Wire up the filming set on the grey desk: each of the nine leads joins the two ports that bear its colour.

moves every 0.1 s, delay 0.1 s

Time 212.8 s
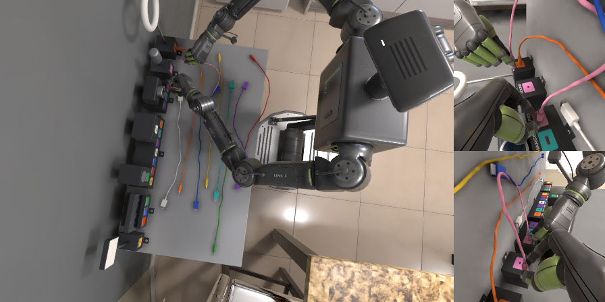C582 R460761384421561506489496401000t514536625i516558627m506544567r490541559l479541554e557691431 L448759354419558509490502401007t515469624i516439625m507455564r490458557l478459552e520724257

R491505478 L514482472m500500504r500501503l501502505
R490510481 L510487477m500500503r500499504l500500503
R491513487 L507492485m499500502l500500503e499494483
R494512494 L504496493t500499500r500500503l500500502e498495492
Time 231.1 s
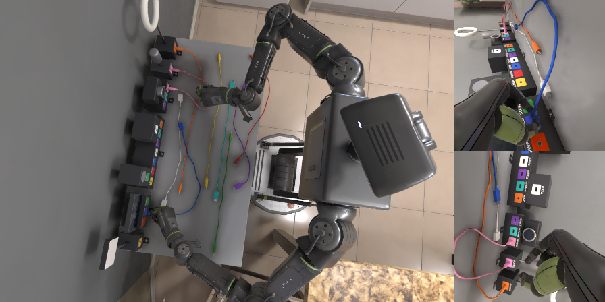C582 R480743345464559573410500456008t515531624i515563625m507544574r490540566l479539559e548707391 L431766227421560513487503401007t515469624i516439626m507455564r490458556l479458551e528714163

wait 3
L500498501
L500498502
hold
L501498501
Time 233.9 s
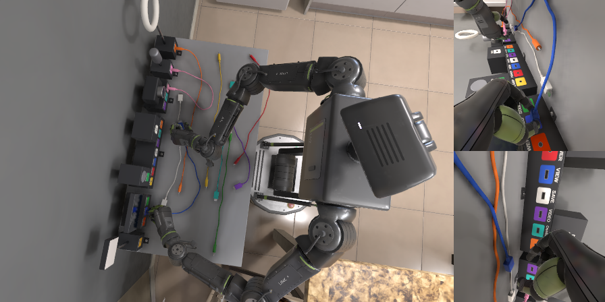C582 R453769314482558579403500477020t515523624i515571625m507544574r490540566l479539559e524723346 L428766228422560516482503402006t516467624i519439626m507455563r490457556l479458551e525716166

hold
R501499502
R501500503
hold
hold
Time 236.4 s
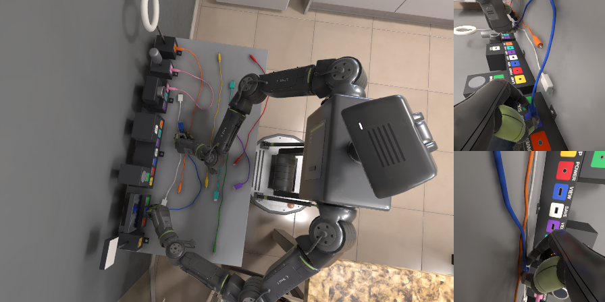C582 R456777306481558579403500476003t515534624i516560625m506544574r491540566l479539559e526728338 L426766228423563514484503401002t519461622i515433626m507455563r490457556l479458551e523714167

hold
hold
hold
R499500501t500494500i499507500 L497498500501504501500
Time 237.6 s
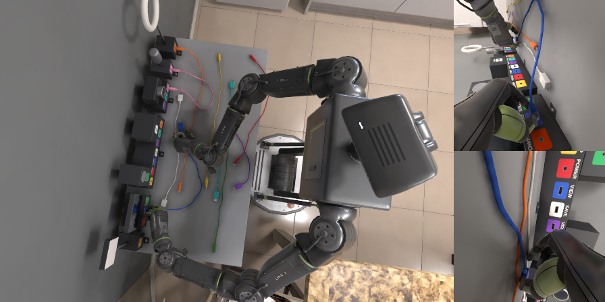C582 R454777309481558579403500476017t515525624i515570625m506544574r491540566l479539559e525727339 L425766227426562528466503406000t522456620i515430627m507455563r490457556l479458551e520717172

R497500513 L486493498501497502500t499475487i510551475
R497500513
R497500512 L487494499
R497500507
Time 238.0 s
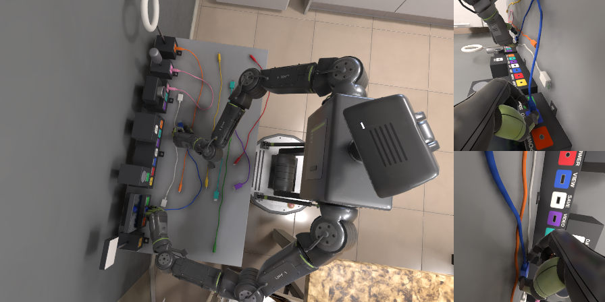C582 R453777314481558579403500476017t515525624i515570625m506544574r491540566l479539559e526726343 L425766227427562528466503406000t523454619i515428627m507455563r490457556l479458551e519717173

R499500503
hold
R499500501
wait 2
R498501501
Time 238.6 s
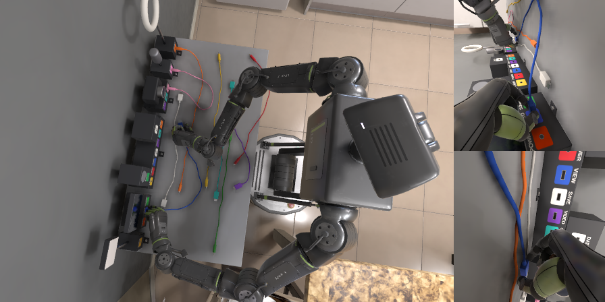C582 R453777314481558579403500476017t515525624i515570625m506544574r491540566l479539559e526726344 L424766227427562528466503406000t523454619i515428627m507455563r490457556l479458551e519717173

R498502501
hold
R499501501
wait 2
L493496502500495503500t498486493i505534489
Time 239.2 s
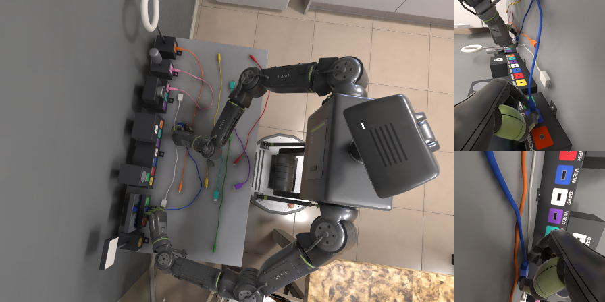C582 R453777314481558579403500476017t515525624i515569625m506544574r491540566l479539559e526726343 L424766227427562528466503406000t523454619i515428627m507455563r490457556l479458551e519717173

L498498504500492503500t500498499i501506499
Ri500500501 L502501504500493501500t499501500i497498500
L505503505500494500500t497501499i495496499e506497492
Ri500502501 L506501506499493502500i498496499
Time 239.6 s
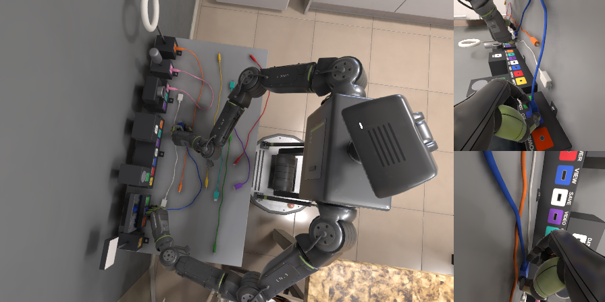C582 R452777314481558579403500476016t515525624i515567625m506544574r491540566l479539559e525726344 L425766227423561521475502403003t523458620i516426627m507455563r490457556l479458551e522716169

L508500506499492503500i499498500
Ri500504500 L510500505499491504500i499501500
L509500505500491504500
Ri500505501 L507500504t502495498
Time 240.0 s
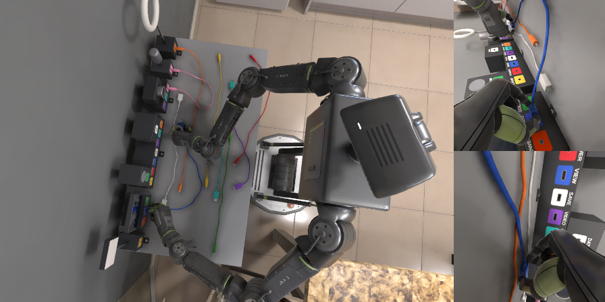C582 R452777314480558579403500476016t515525624i515567625m506544574r491540566l479539559e526726344 L427766228418556510487500401007t521462621i515426627m507455563r490457556l479458551e526714165

hold
Lt503493497
hold
Ri501504500 Lt503492497
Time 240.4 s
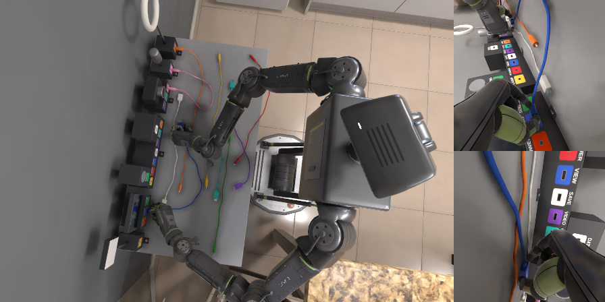C582 R452777314481558579403500476017t515525624i515569626m506544574r491540566l479539559e526726344 L428766228418556510489500401006t522461621i515426626m507455563r490457556l479458551e526714164

Lt503492497
Lt503492497
Lt503492496
L503499503
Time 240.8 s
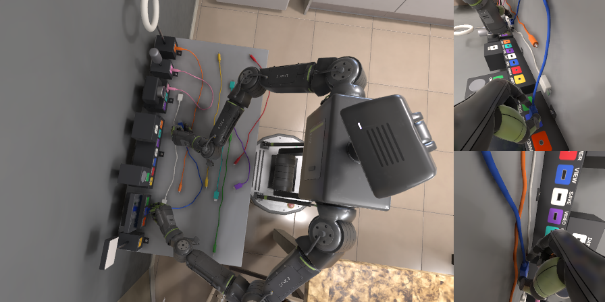C582 R452777315481558579403500476017t515525624i515569625m506544574r491540566l479539559e526726344 L428766228418556509489500401004t523459620i515426626m507455563r490457556l479458551e526714164

Lt502496498i500498500m500500501r500500501
Lt498505502i500501500m500501505r500500503l500502504
L504499503500500500500t495510503i500503499m500502507r500502506l500501503
Ri500503501 Lt493513503i500504499m499501507r500504505l500502506
Lt494511502i500503499m499500506r500502505
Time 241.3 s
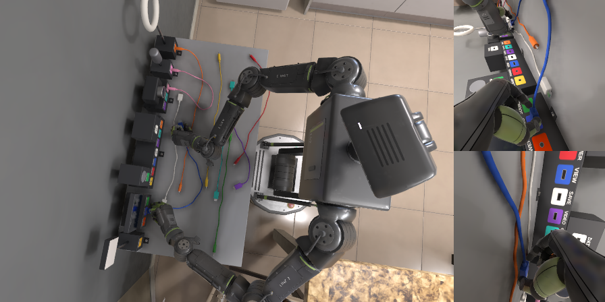C582 R452777315481558579403500476017t515525624i515570625m506544574r491540566l479539559e526726344 L429766229418556510489500401011t519469623i515428626m507457570r490459561l478460555e526714164

Lr500501504l500501504
Lr500500502
Lm500500501r500500502
Lt500501501m500500501
hold
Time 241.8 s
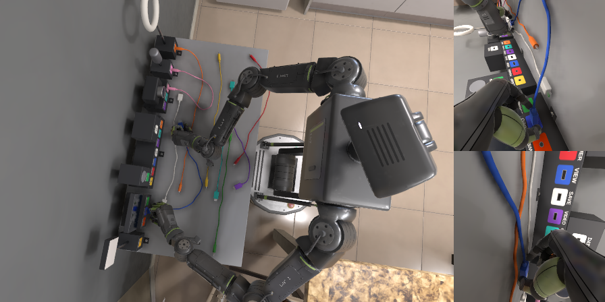C582 R452777314481558579403500476017t515525624i515570626m506544574r491540566l479539559e526726344 L429767229418556509489500401018t515476624i516429625m506457574r490460566l478461559e526714164

hold
L501499503500496500500t500497500i500502500
Ri500502500 L501500505500493500500t500494500i500510500
L501499507500493500500
L501498507500493500500t500495500i500505500
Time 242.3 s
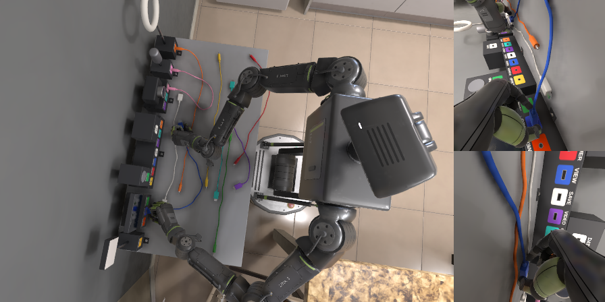C582 R452777314481558579403500476017t515525624i515570625m506544574r491540566l479539559e526726344 L429767230417556504495500400012t515472625i516435626m506457574r490460566l478461559e524710164

Ri501502501 L501498508501495500500t500499500i500501500
L501498504501496501500t500488497i501510497m500500499r500500499l501500499
L502499501500497500500t501478492i503521492m500500497r500500497l501500497e485478506
Lt502475490i504523490e493489503
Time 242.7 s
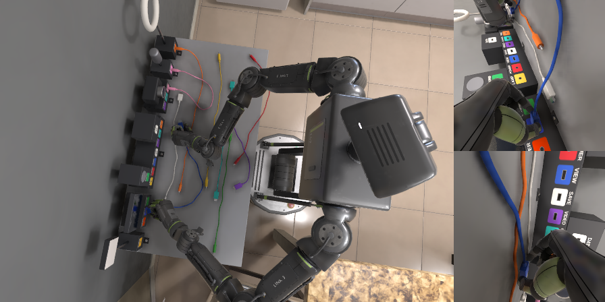C582 R452777314481558579403500476017t515525624i515569626m506544574r491540566l479539559e526726344 L429767231417556499502501400007t516470625i516439625m506456573r490460565l479461559e516697165

Lt502479492i504521491m500500497r500500497l501500497
Lt501479493m500500497r500500497
Ri500502500 Lm500500497r500500497l500500498
L502499503500501500500i503520492m500500497r500500497l500500498
